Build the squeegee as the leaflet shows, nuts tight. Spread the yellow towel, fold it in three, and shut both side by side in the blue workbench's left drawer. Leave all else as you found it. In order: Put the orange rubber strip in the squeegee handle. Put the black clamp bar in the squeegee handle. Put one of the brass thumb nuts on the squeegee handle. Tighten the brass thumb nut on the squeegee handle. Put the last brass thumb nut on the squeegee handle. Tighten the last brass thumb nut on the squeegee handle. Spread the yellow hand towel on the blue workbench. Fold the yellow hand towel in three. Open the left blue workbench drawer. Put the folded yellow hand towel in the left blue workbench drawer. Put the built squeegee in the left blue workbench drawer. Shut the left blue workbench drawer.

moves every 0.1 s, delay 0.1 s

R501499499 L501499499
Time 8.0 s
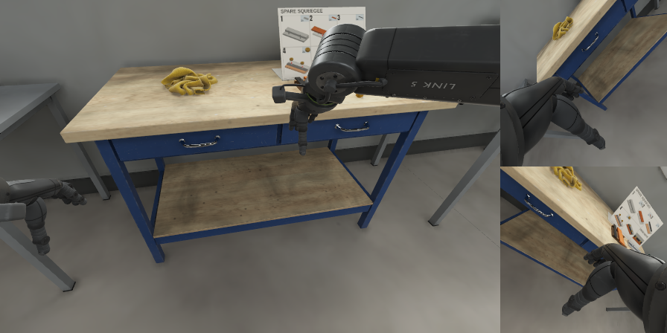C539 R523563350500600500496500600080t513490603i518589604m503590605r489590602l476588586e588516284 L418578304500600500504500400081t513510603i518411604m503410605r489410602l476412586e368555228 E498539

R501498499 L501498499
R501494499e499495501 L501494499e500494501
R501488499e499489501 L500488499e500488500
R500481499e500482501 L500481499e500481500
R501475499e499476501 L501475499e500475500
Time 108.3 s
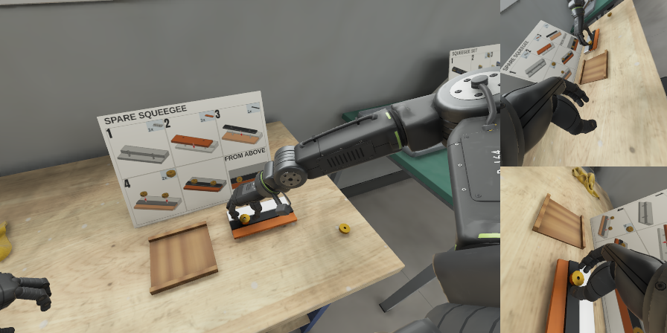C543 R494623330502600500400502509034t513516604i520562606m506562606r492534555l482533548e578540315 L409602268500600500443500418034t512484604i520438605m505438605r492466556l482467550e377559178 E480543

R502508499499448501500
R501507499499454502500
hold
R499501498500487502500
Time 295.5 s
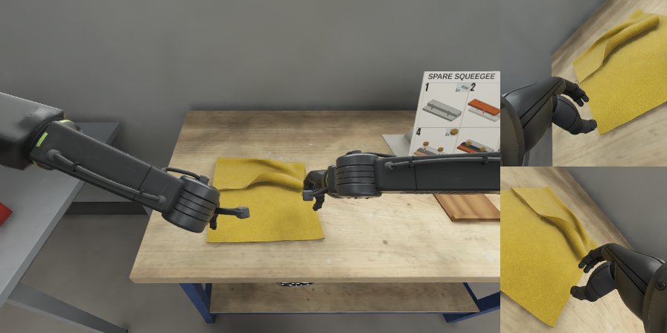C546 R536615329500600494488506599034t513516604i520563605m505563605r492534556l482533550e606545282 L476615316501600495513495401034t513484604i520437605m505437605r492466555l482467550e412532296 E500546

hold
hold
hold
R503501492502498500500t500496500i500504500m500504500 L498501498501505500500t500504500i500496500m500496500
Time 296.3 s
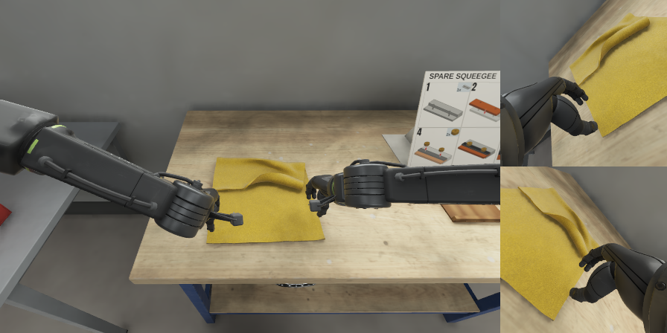C546 R538616324500600498482502598041t513513604i520567605m505567605r492534556l482533550e609546278 L475616315500600498501498400041t512487604i520434605m505434605r492466555l482467550e410533294 E500546

R510506478504493501500 L495505498504516500500
R507503484503495500500 L496504498503512500500
R504502491
hold
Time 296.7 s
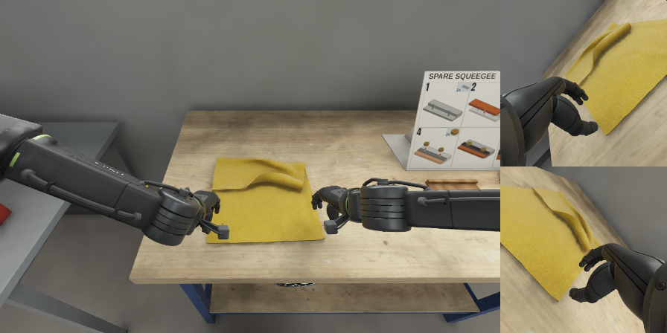C546 R541618319499600502476498597041t513512604i520567605m505567605r492534556l482533550e615549271 L473618315500600502485502401042t512488604i520433605m505433605r492466555l482467550e405534292 E500546

hold
hold
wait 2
R495508499500502500500 L502508500500499500500
R492517499500503500500 L504517501
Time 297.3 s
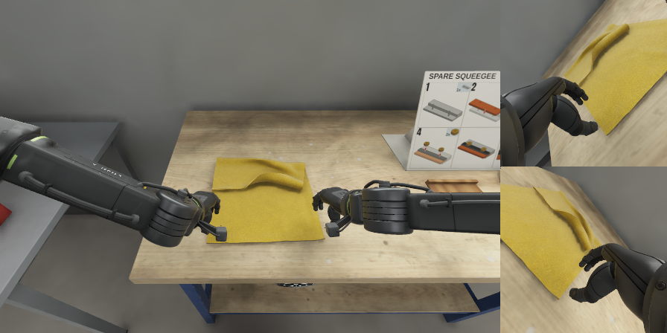C546 R542618318500600502475498597041t513512604i520567605m505567605r492534556l482533550e615549270 L473618315500600502483502401042t512488604i520433605m505433605r492466555l482467550e405535292 E500546

R490523499500504500500 L505523501500498500500
R492523499500504500500e490511515 L504523501
R494520498e491509512 L503520500
R496517498e494506509 L501517499
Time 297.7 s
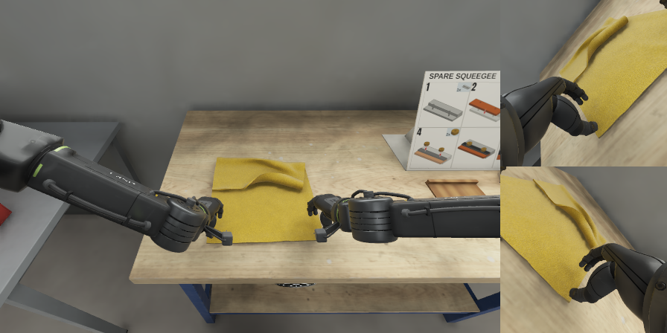C546 R539625318500600502479498598041t513512604i520567605m505567605r492534556l482533550e612552274 L475625316500600502485502401042t512488604i520433605m505433605r492466555l482467550e407540294 E500546

R498515498 L500515499
R499514499 L500514499
R499510499 L500510499
hold
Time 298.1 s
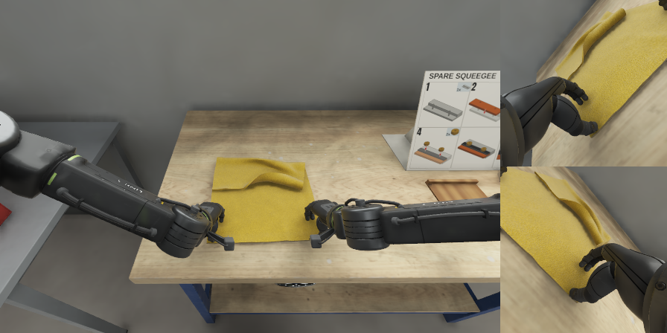C546 R538630318500600502480498598041t512512604i520566605m505567605r492534556l482533550e611555277 L475630316500600502485502401042t512488604i520433605m505433605r492466555l482467550e409544296 E500546

hold
hold
Rt501503501i500497500m500497500 Lt501497500i500503500m500503500
Rt501506500i500495500m500495500 Lt501495500i500505500m500505500
hold
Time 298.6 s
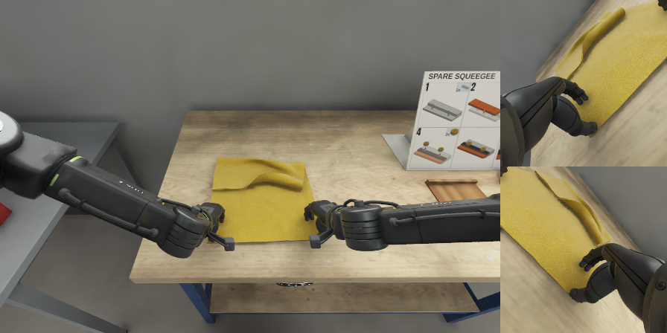C546 R538630318500600502480498598041t512512604i520566605m505567605r492534556l482533550e610555278 L475630317500600502485502401041t512487604i520433605m505433605r492466555l482467550e409545296 E500546

Rt501505500i500495500m500495500 Li500505500m500505500
Rt501504500i500495500m500495500 Li500505500m500505500
Rt501504500m500495500 Lt501495500
Ri500495500m500495500 Lt501500500i500505500m500505500
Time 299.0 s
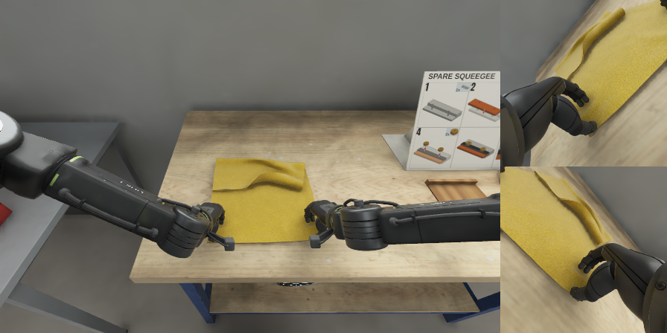C546 R538630318500600502480498598033t512515604i520561605m505561605r492534556l482533550e610555278 L475630317500600502485502401035t512486604i520439605m505439605r492466555l482467550e409545297 E500546

Rt501505500i500495500m500495500 Li500505500m500505500
Ri500495500m500495500
Rt501505500i500495500m500495500 Li500505500m500505500
Rt500505500i500495500m500495500 Li500505500m500505500
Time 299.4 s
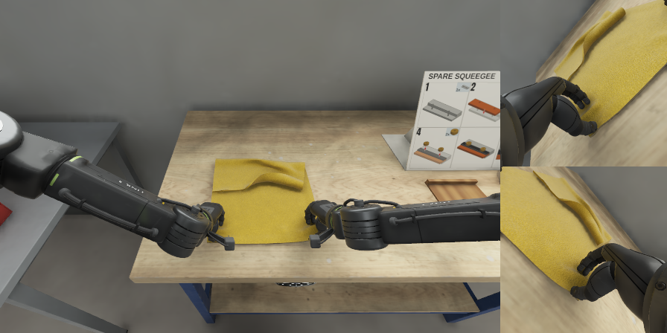C546 R538630318500600502480498598027t512516604i520556605m505556605r492534556l482533550e610555278 L475630317500600502485502401031t512487604i520444605m505444605r492466555l482467550e409545296 E500546

Rt500506500i500495500m500495500 Li500505500
Ri500495500m500495500 Li500505500m500505500
Rt501506500i500495500m500495500 Li500505500m500505500
Rt501507500i500494500m500495500 Li500506500m500505500
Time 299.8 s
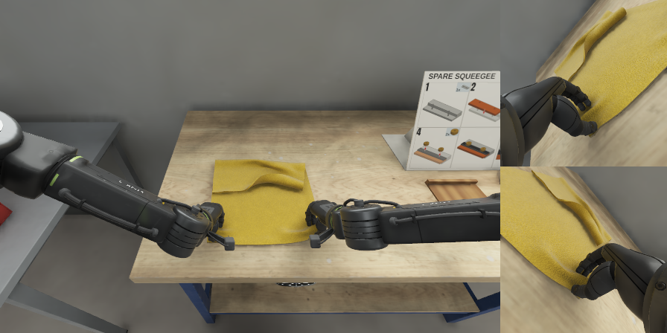C546 R538630318499600502480498598018t512519605i520550606m505550605r492534556l482533550e610555278 L475630317500600502485502401026t512487604i520448605m505448605r492466555l482467550e409545296 E500546

Rt501507500i500494500m500495500 Li499506500m500505500
Rt501507500i500494500m500495500 Li499506500m500505500
Rt500508500i500494499m500495500 Li500507499m500505500
Rt500503499i500494498m500494499 Li500507498m500505500
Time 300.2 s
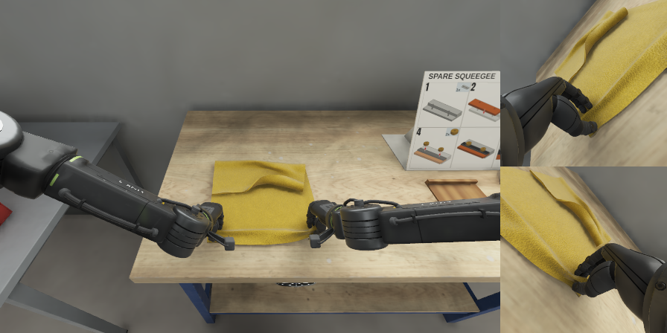C546 R538630318499600502480498598009t512523605i520544606m506546606r492534556l482533550e610555278 L475630317500600502485502401021t512487604i520454606m506454605r492466555l482467550e409545296 E500546

Rm500494499 Li500506498m500505500
Rt501512497i498495498m499496498 Lm500505500
R501503499t502525492i496491496m498492495r500500498l501500499 Lt501490500i499501500m499502499
Rt504535486i494486494m498488492l501500498 Lt502477495i497506497m499507495r500500498l500500498
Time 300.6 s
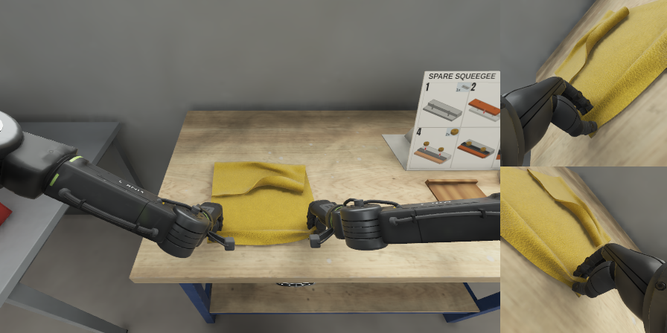C546 R538630318499600502480498598006t512523605i521541605m506541605r492534556l482533550e610555278 L475630317500600502485502401014t512487604i520461604m506459605r492466555l482467550e409545296 E500546

Rt505536483i494484492m499486491r500500497 Lt504465489i495512494m498512492
Rl501500498 Lt504466487i494515492m498514492r500500497
Rr500500498l500500498 Ll501500498
Rr500500498 Lt503470488m498513493r499500498
